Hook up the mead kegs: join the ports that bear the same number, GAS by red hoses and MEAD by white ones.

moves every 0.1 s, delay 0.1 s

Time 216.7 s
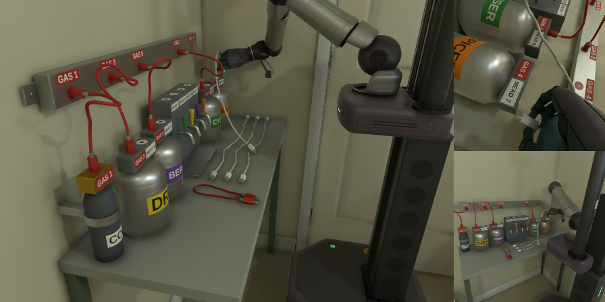C524 R495567612430540559435498424004t517534606i518559608m506546562r490544555l478542550e544492534

hold
hold
R501499499502500500500
R502500499503499499500
R502500498505498498500t502510495m500500501r500500501l501500501
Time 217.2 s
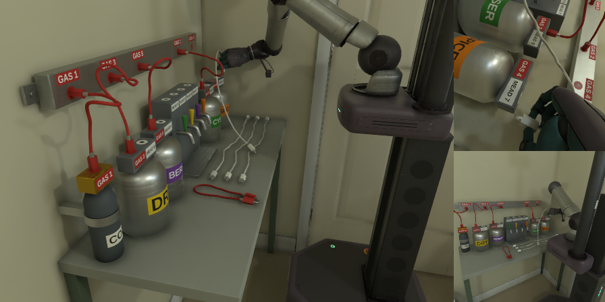C524 R495566613430540559435499424004t517533606i518559608m506546562r490544555l478542550e544491534

R503500499506498498500
R503501499506498498500
R503502499506498498500
R502504499
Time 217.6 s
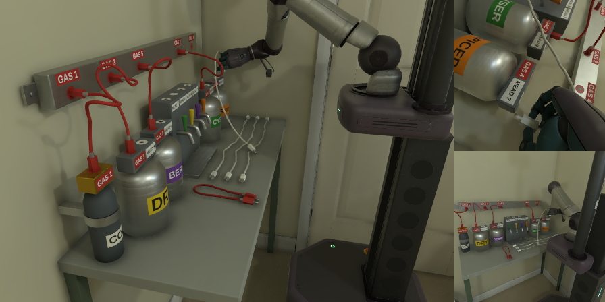C524 R495566612429538560437504423004t517533606i518558608m506546562r490544556l478542551e543491533

R502505499
R501504499e496506499
R501503499
hold
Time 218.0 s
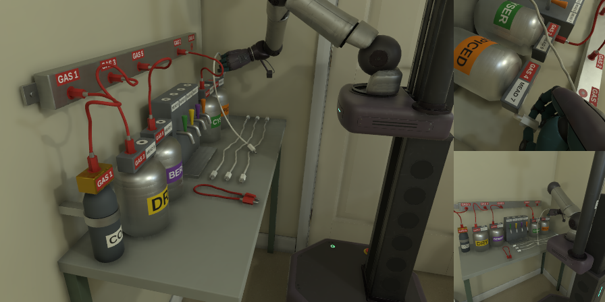C524 R496568612429537560438508422004t517533606i518558608m506546562r490544556l478542551e543492533

hold
hold
R501500500500500501500
R501501500500501504500t502512494i503487492
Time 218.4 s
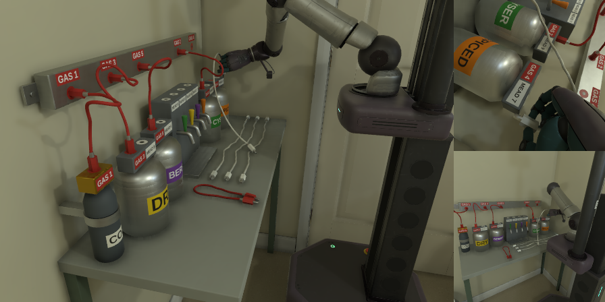C524 R496568612429537560438508422004t517533606i518558608m506546562r490544556l478542551e542493532

R501502501500501507500t502513493i503486491
R502504501500502510500
R503505502501502511500
R503507502501502509500
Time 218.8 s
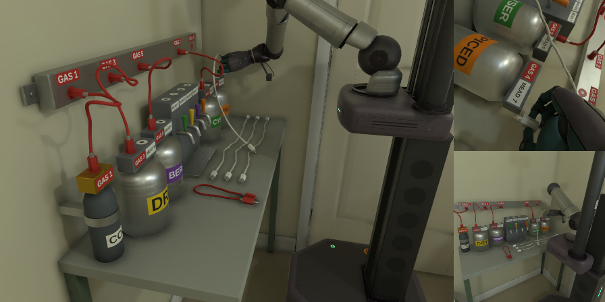C524 R496569612428533561437505423003t517533606i519558608m506546562r490544556l478542551e542494534

R503508503501501506500
R503508502
R503507502500500502500
R502504501
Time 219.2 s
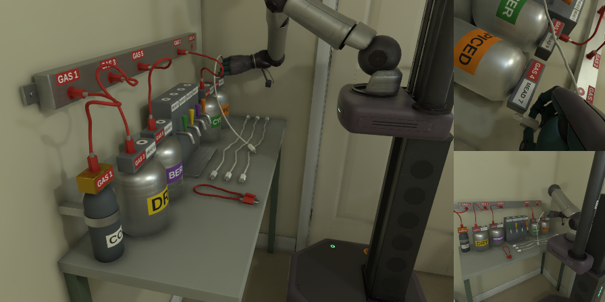C524 R496571613426526562436500424003t517533606i519558608m506546562r490544556l478542551e542497537

hold
hold
hold
R501500500t502509496i502489494
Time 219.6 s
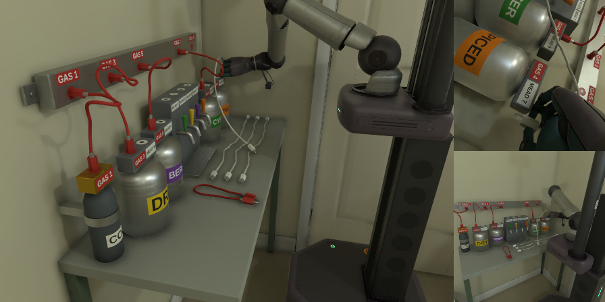C524 R497572614426526562436500423003t517533606i519558608m506546562r490544556l478542551e542498538

R501501500t502507497i501492496
Rt501505498i500493497
Rt502504498i500494497
Rt502503499i501495498m500499501r500499500
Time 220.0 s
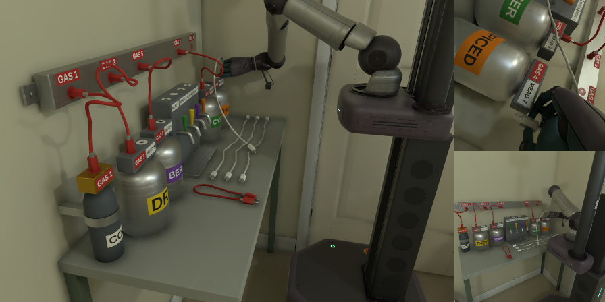C524 R497573614426526562436500423004t517533607i518559608m506546562r490544556l478542551e542498539

R500499499t501502499i501496498m500499502r500499501l500499501
R500499498m500499503r500499502l501499502
R500498498m500499503r500499503l501499503
R500497498m500499503
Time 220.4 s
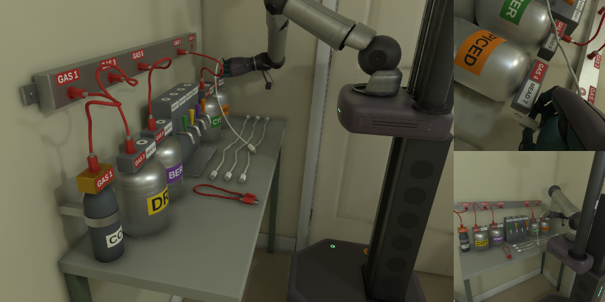C524 R496573614426526562436500423004t517532607i519559608m506544564r490543557l478541552e542498539

Rr500499502
R500497499
hold
hold
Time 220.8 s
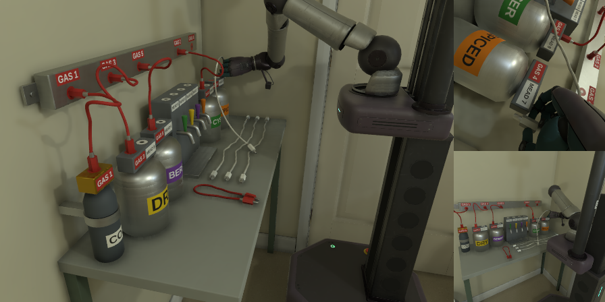C524 R496572613426526562436500423004t517532607i519559608m506543567r490541560l479541554e542498538

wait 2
Rt501505497i501494497m500500501l500500501
R501497500t501509495i501491495m500501500r500500499l500499500
R502494501t501511494i502489493m500501498r500501498l500500498
R502490501i502489494m500500497r500501497
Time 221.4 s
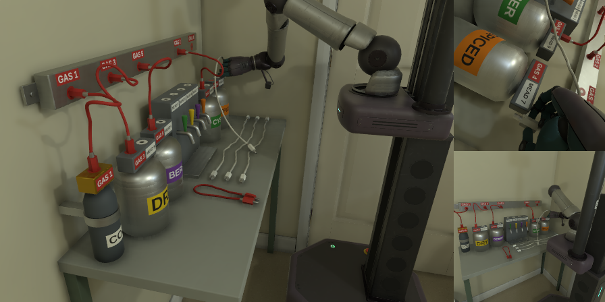C524 R496572613426526562436500423004t517533607i518559608m506544568r490541560l478540555e542498538

R502484501m500500497
R501477499r499501498l500501499
R497471495499499498500m500501498l500501499
R493467491498496497500
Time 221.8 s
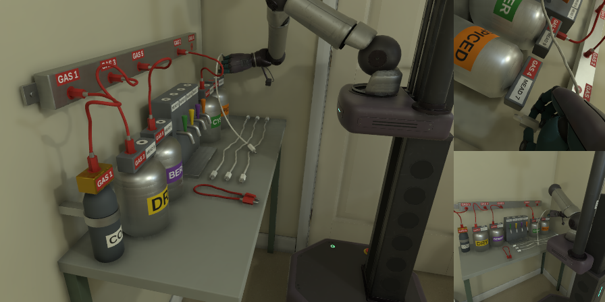C524 R496568614426526562436500423003t517533606i518558607m506544564r490542557l478541552e543495537

R487466483497492494500
R483467478497488493500
R483471477497487493500
R486477481497488495500
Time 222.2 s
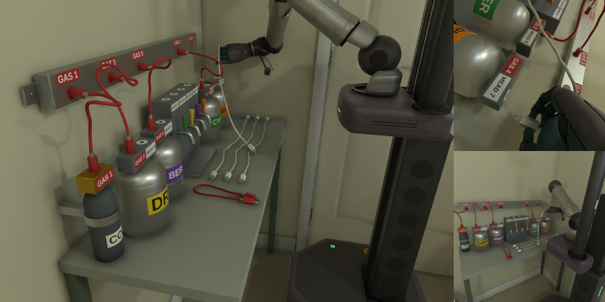C524 R493558610423531556441501419003t517533606i518558608m506545563r489543556l478542552e545489532

R491485488t503513494i503487493l500500499
R496492494499495499500t503515492i503485491
Rt503517491i504483490
Rt502513494i502487493m500500499r500501499
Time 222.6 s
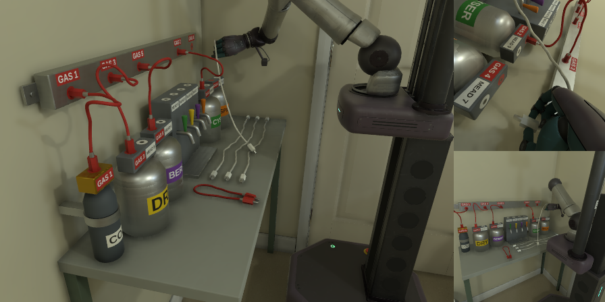C524 R489553605420535548449501414003t517533606i518558607m506545563r489543556l478542551e546486530

Rt502510495i502490494
Ri499490494
Rt504510495
hold
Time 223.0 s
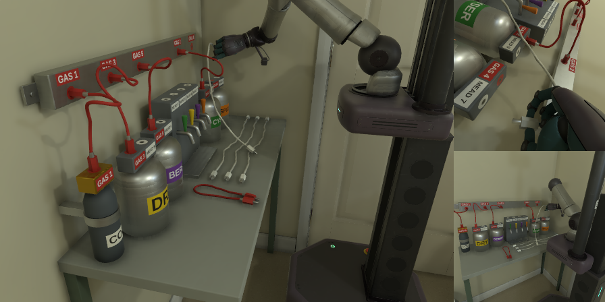C524 R489553605419535547450501413003t515534606i520558608m506545562r490544556l478542550e546486530

hold
hold
hold
hold
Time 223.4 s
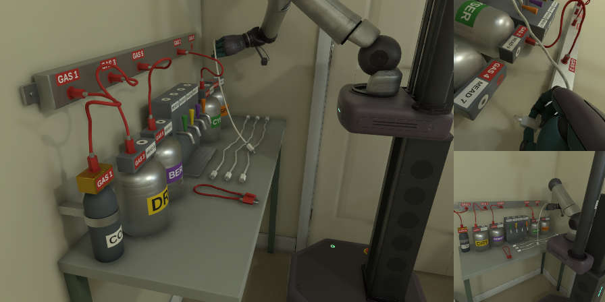C524 R489553605419535547450501413003t516533606i518558608m506545562r490544556l478542550e546486530

hold
hold
hold
R501507499499501501500
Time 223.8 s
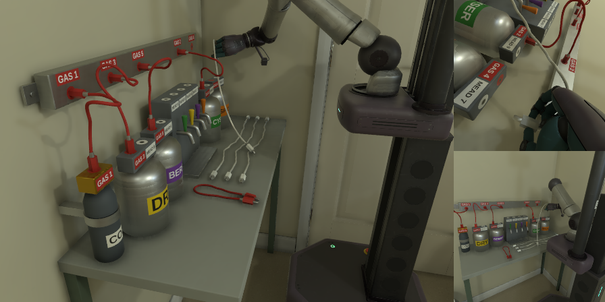C524 R489553605419535547450501413003t516533606i518558608m506545562r490544556l478542550e546486530

R502514499499501502500
R502523499498501503500
R502527499498501503500
R502527499498501503500
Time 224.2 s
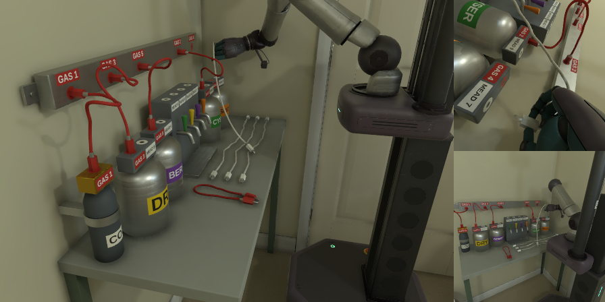C524 R489556605419535547450500414003t516533606i518558608m506545562r490544556l478542550e545488531

R502524499
R502518499
R501512499
hold
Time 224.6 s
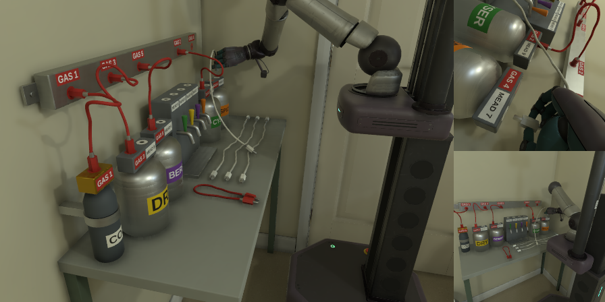C524 R489564604418533547449497414003t516533606i518558608m506545562r490544556l478542550e544492534

hold
hold
hold
R501501500
hold
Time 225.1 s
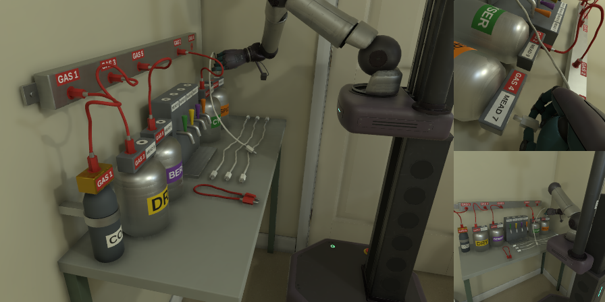C524 R489566604418533547449497414003t516533606i518558608m506545562r490544556l478542550e543493535

R500502500
R500503500
R500504499
R501505499
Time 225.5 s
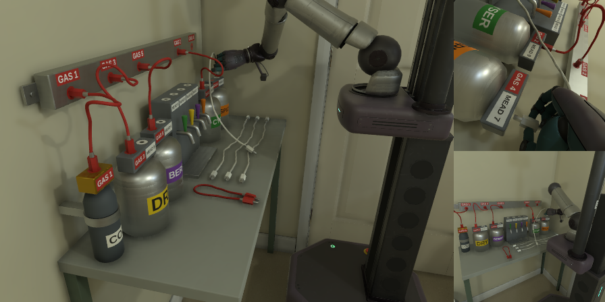C524 R489566604418533547449497414003t516533606i518558608m506545562r490544556l478542550e543494535

R501505499
R501504500
hold
Rt503511494i502488494m500500501
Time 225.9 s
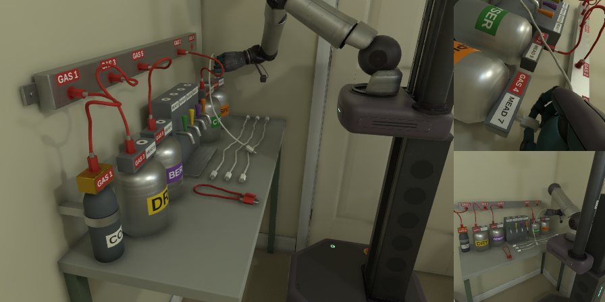C524 R489568604418533547449497414003t516534606i518558608m506545562r490544556l478542550e543494536

Rt504514493i503486493
Rt504516491i503484491
Rt505518490i504482489
Rt505520488i504481487
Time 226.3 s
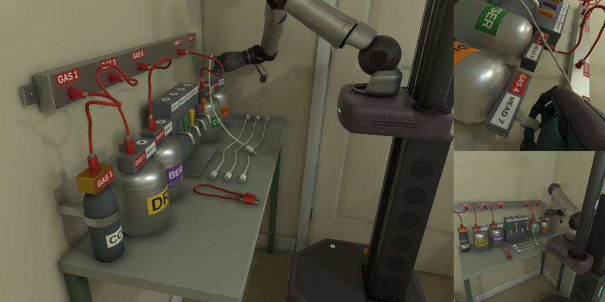C524 R488568604418533547449497414003t516534606i519558608m506545563r490544556l478542550e543495536

Rt505522487i504479486
R502501500
R502502500501500501500t506526483i506476482
R503503500503500502500t506527482i506475481
R503504501504500503500e496508502
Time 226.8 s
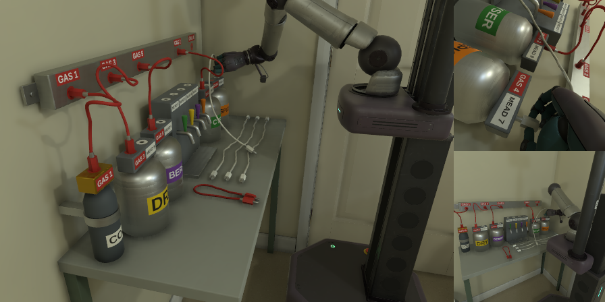C524 R488568604418533547449497414002t516534606i518558607m506545563r490544556l478542550e543495536

R504506502505499504500
R504508503505499504500
R505511504
R505513505
